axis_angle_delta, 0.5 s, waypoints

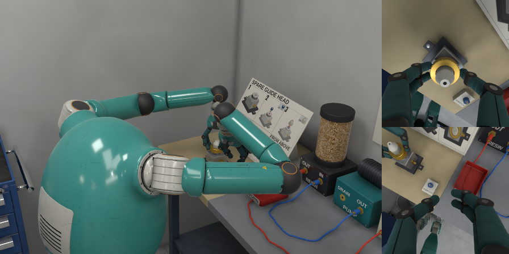R 432 -139 1033, 41 10 -90, 24 -97 0, 22, tips 0 -20 145, 12 19 146, -12 19 146. L 562 64 941, 1 0 -100, 39 -92 0, 51, tips 0 35 145, 12 -33 147, -12 -34 147. Base. Camera -679 -1024 1868, 63 63 -45, 71 -70 1

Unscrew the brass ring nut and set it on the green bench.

right position: 0.0 0.0 0.0; gripper: 2.3; thumb: 0.0 0.0 0.0; index: 0.0 0.1 0.0; middle: 0.0 0.1 0.0
left position: 0.0 0.0 0.0; rotation: 0.00 0.00 -1.00 27.2; gripper: 5.9; thumb: 0.0 0.4 0.0; index: 0.0 -0.5 0.0; middle: 0.0 -0.4 0.0
base: 0.0 0.0 0.0
